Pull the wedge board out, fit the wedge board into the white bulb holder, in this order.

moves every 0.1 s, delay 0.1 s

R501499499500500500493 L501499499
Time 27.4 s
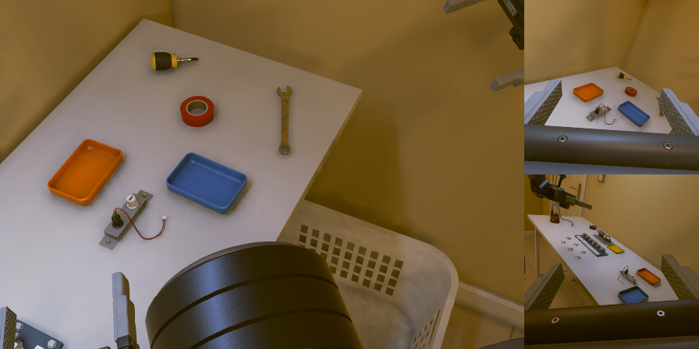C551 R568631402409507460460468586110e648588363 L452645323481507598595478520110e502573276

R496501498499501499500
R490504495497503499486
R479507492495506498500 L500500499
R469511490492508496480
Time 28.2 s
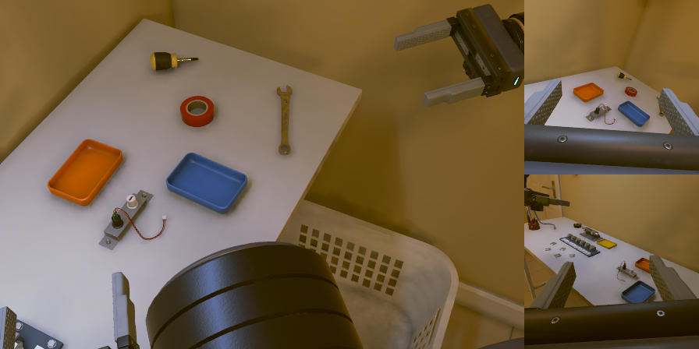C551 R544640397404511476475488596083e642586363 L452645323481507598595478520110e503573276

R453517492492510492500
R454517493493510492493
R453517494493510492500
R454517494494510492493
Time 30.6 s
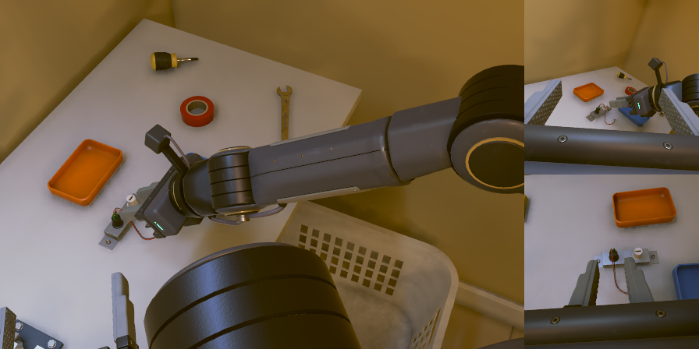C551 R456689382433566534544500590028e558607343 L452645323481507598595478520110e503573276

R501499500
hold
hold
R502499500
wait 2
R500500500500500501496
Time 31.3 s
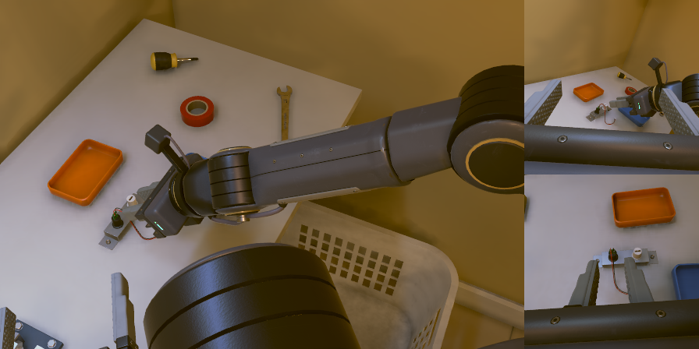C551 R456689382433566534544500590028e558607343 L452645323481507598595478520110e503573276

R494506503
R487513507500500500491
R482520510
R481521510500500500497
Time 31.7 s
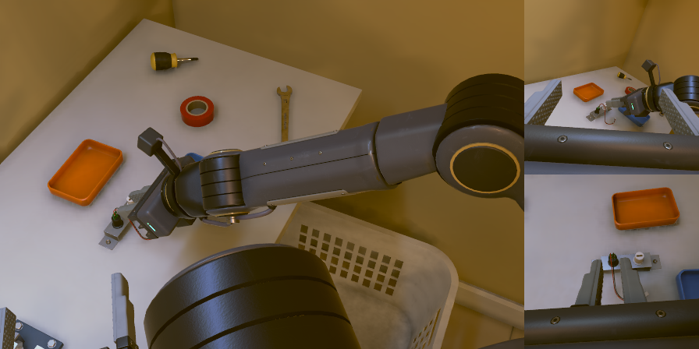C551 R452693385433566534544500590019e556611345 L452645323481507598595478520110e503573276

R484519508
R488515507
R491511504
R496507502
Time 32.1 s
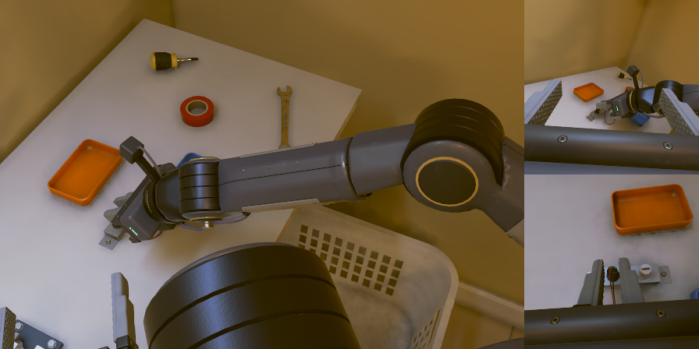C551 R444702389433566533544500590016e551626351 L452645323481507598595478520110e503573276

R498502500
hold
hold
R502499499500500500484
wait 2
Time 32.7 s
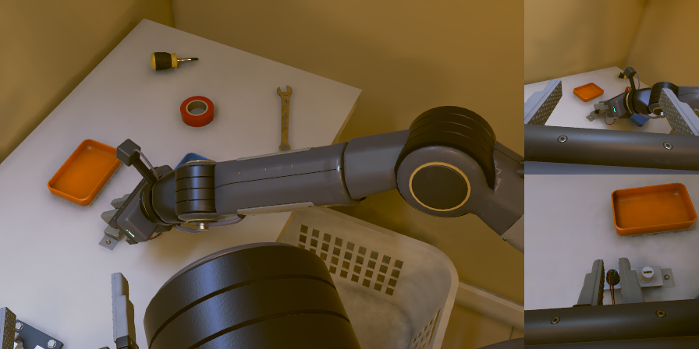C551 R444702389433566533544500590016e551627351 L452645323481507598595478520110e503573276

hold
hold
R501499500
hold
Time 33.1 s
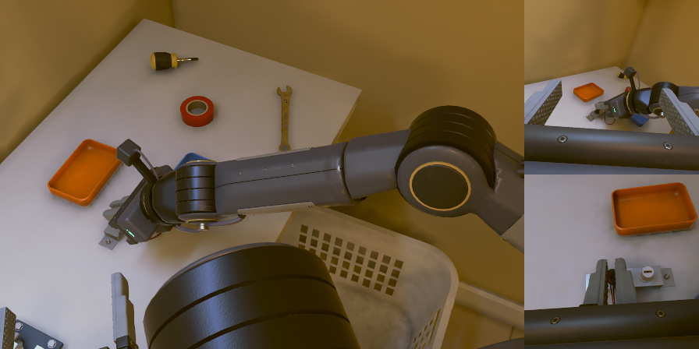C551 R444702389433566533544500590008e551627351 L452645323481507598595478520110e503573276

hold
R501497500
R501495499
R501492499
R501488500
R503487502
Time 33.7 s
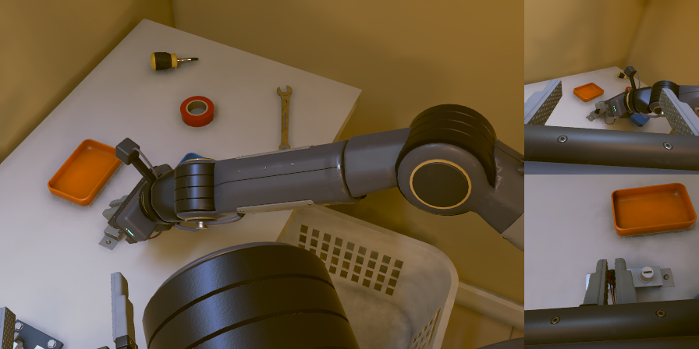C551 R444701389433566533544500590008e551627352 L452645323481507598595478520110e503573276

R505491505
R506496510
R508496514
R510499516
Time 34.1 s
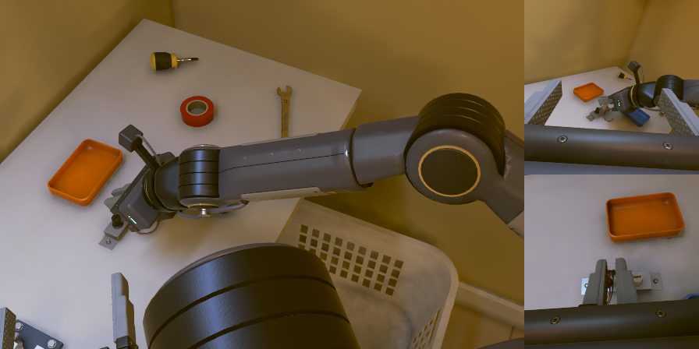C551 R445698392433566534545500590008e553625354 L452645323481507598595478520110e503573276

R509502514
R507504511
R505504506
R503502502
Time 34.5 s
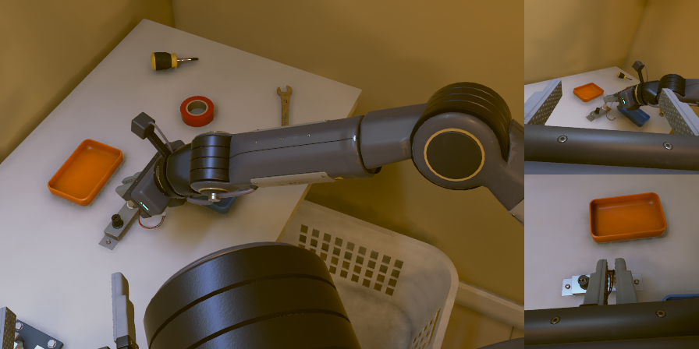C551 R448699398433566533544500590008e556625358 L452645323481507598595478520110e503573276

hold
hold
hold
hold
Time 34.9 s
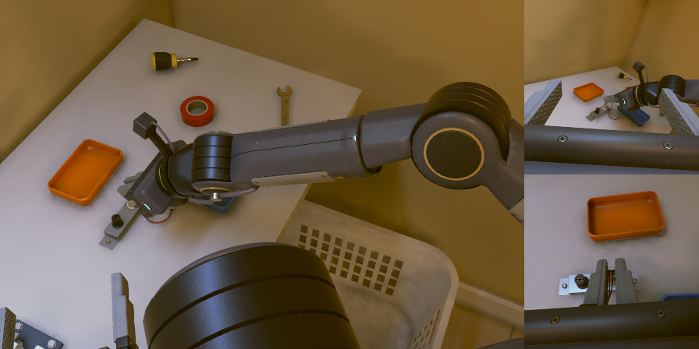C551 R449699398433566533544500590008e556625359 L452645323481507598595478520110e503573276

R501499499
hold
hold
R501499499
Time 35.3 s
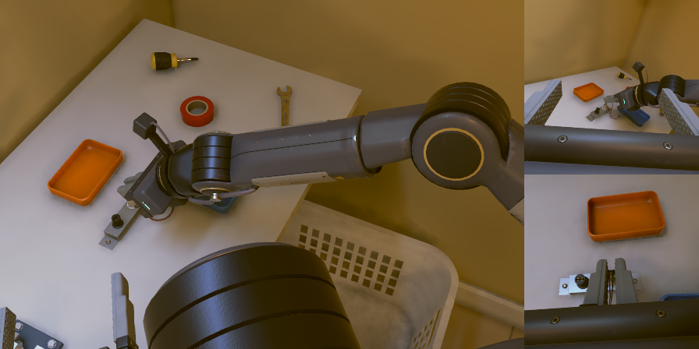C551 R448699398433566533544500590008e556626359 L452645323481507598595478520110e503573276

R501500499
R501501499
R501502499
R501503499
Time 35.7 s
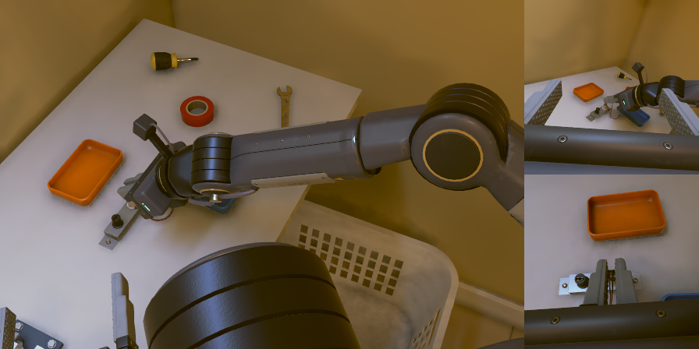C551 R448700398433566533544500590008e555626359 L452645323481507598595478520110e503573276

R502502499
R503502500
R502503499
R502504498
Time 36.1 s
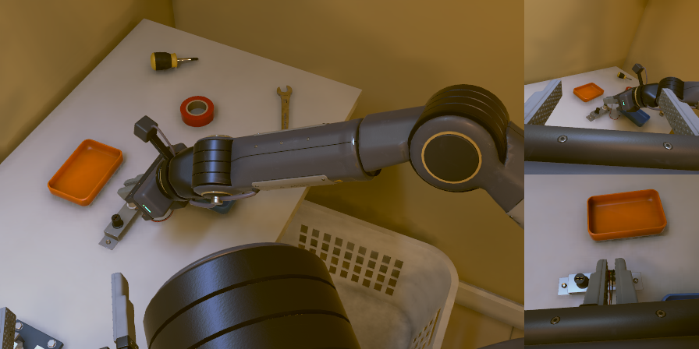C551 R448701398432565534544500590008e555626359 L452645323481507598595478520110e503573276

R502505498
R502507498
R502509498
R502511498
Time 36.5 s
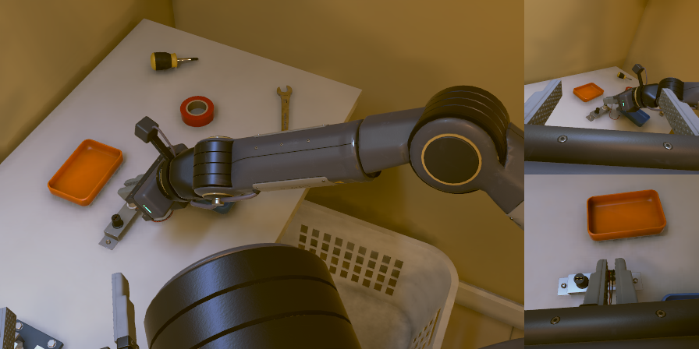C551 R448701398432565534544500590008e555626358 L452645323481507598595478520110e503573276

R502510499
hold
hold
R502501498
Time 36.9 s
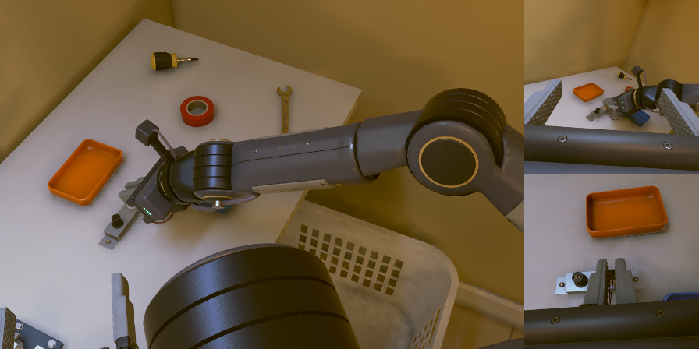C551 R448702398432565534544500590008e555627358 L452645323481507598595478520110e503573276

R502498499
R502497499
hold
hold
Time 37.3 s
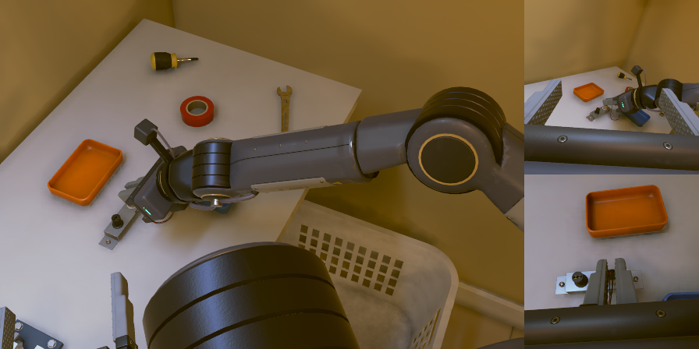C551 R448702398433566533544500590008e555627359 L452645323481507598595478520110e503573276

R502498499
hold
hold
hold
R502498499500500500512
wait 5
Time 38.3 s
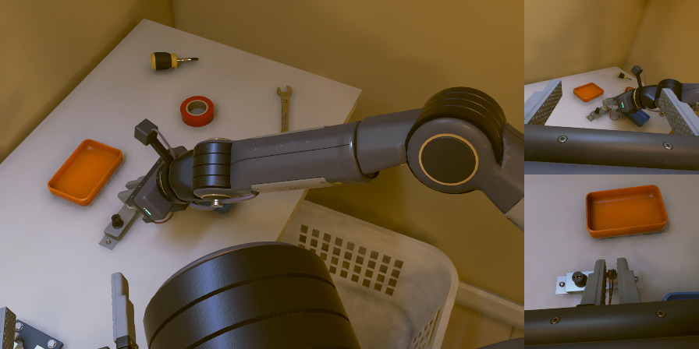C551 R449702398433566533544500590020e555627359 L452645323481507598595478520110e503573276

R502496499500500500512
R505489498
R510479495500500500509
R517469491
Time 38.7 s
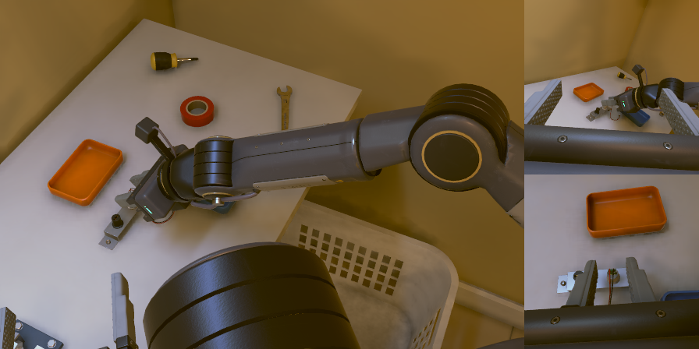C551 R450699397433566533544500590039e557622358 L452645323481507598595478520110e503573276

R523464488500500500509
R526463487
R524467487
R519476491500500500500
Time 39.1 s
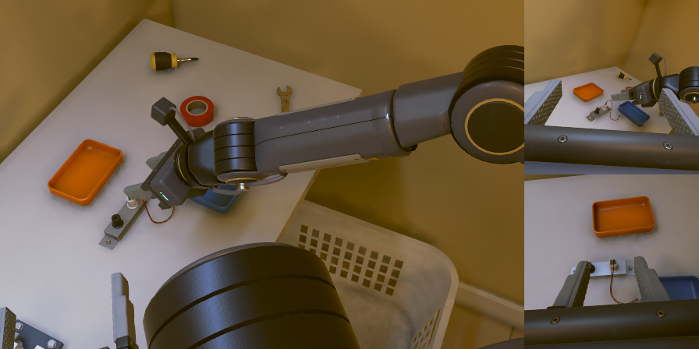C551 R458686393432566533544500590050e563608355 L452645323481507598595478520110e503573276

R512486494
hold
R502498499
hold
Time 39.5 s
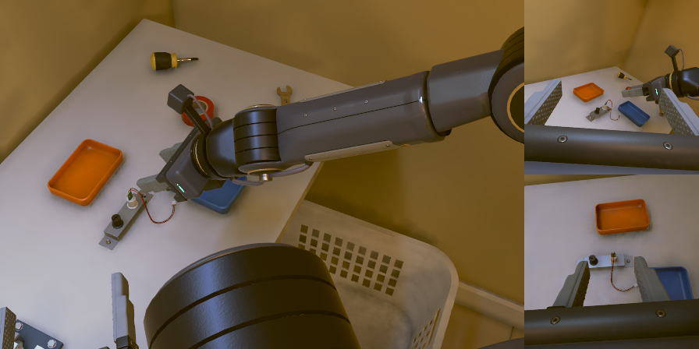C551 R463680390432566533544500590050e568601352 L452645323481507598595478520110e503573276

hold
hold
hold
hold
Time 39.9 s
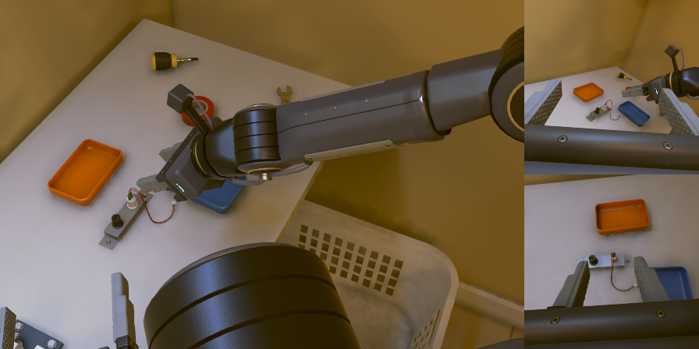C551 R463679391432566533544500590050e568601353 L452645323481507598595478520110e503573276

hold
hold
hold
hold
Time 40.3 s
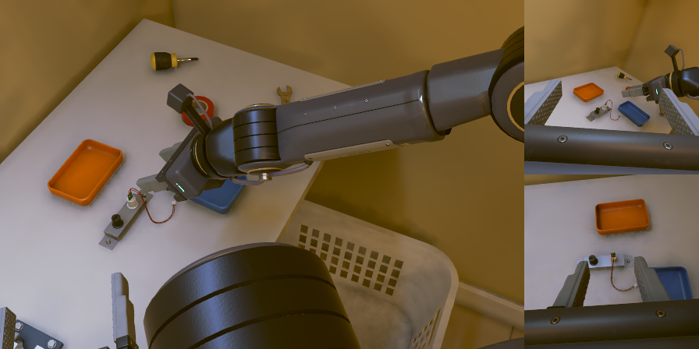C551 R463679391432566533544500590050e568601353 L452645323481507598595478520110e503573276

done
